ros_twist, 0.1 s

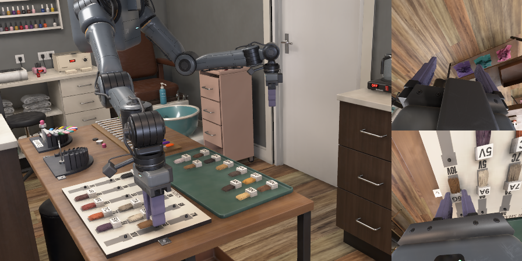R 329 -797 39, 0 0 -100, -60 80 -1, 25. L 614 183 56, 0 0 -100, 0 -100 0, 94. Base. Camera 573 -1651 511, -15 94 -30, 99 14 -7

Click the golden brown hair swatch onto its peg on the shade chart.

right_twist: {linear: {x: 0.004, y: 0.003, z: -0.033}, angular: {x: 0.00, y: 0.00, z: 0.00}}
right_gripper: {position: 0.001}
left_twist: {linear: {x: 0.000, y: 0.000, z: 0.000}, angular: {x: 0.00, y: 0.00, z: 0.00}}
left_gripper: {position: 0.094}
cmd_vel: {linear: {x: 0.000, y: 0.000}, angular: {z: 0.00}}
